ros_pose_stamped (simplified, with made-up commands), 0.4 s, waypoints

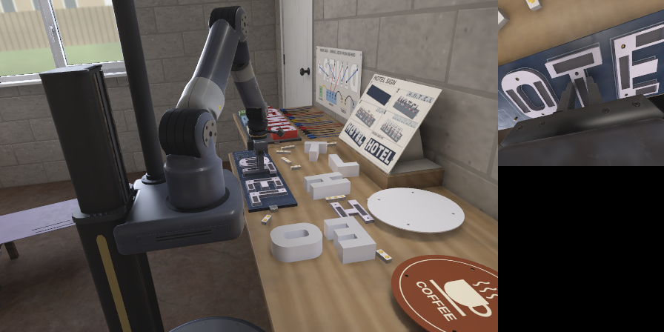R 287 403 39, 0 0 -100, 1 -100 0, 24. Base. Camera 114 -775 540, 10 92 -38, 99 -14 -7
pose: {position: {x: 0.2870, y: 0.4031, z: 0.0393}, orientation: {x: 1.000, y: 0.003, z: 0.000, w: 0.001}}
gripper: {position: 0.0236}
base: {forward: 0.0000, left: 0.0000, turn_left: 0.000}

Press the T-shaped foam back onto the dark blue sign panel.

pose: {position: {x: 0.2864, y: 0.4031, z: 0.0374}, orientation: {x: 1.000, y: 0.003, z: 0.000, w: 0.001}}
gripper: {position: 0.0093}
base: {forward: 0.0001, left: -0.0001, turn_left: 0.000}
